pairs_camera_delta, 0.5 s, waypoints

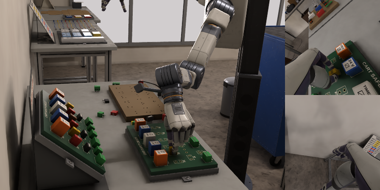R -152 -458 1890, -4 94 34, -99 -9 15, 96, tips 15 -12 123, 21 106 124, 4 106 125, -13 107 122, -28 104 102. L 91 160 1054, -3 95 32, -29 -31 90, 1, tips 15 -36 124, 16 -59 125, 7 -45 62, -10 -43 56, -22 -42 51. Base. Camera 554, 4 -94 -35

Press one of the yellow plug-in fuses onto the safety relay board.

R: position x=+0 y=+0 z=-1 rotation rx=+0.1 ry=+0.0 rz=+0.0 | L: position x=+0 y=-3 z=-1 rotation rx=+0.3 ry=+0.1 rz=-0.1 grip=-1 thumb thumb_x=+2 thumb_y=-10 thumb_z=-3 index index_x=+2 index_y=+10 index_z=-4 middle middle_x=+0 middle_y=+0 middle_z=+1 ring ring_x=+1 ring_y=+1 ring_z=+1 little little_x=+1 little_y=+1 little_z=+1 | base forward=+0 left=+0 turn_left=+0.0
